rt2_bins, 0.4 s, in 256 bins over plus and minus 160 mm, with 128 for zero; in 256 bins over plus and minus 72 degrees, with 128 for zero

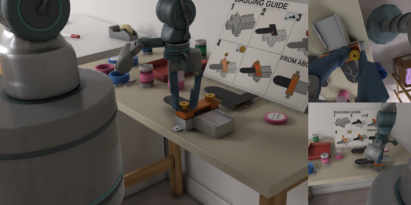R 375 -65 64, 1 1 -100, -72 69 0, 26. Camera -359 -749 514, 63 67 -40, 71 -70 -6

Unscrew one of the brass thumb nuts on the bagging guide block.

0 125 119 128 128 129 218 212
